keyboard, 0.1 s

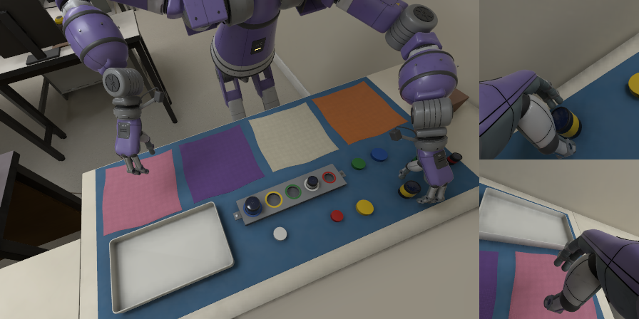R -320 536 351, 1 100 0, -19 0 -98, 50, tips 15 14 125, 24 79 126, 6 79 126, -10 40 66. L 446 631 279, 0 100 0, -35 0 94, 63, tips 15 -8 124, 23 -86 125, 6 -86 125, -10 -41 66. Base. Camera 674, -7 84 53, 100 9 0

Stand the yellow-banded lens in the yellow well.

L> x7 thumb 0 -6 0 index 0 5 0 middle 0 6 0
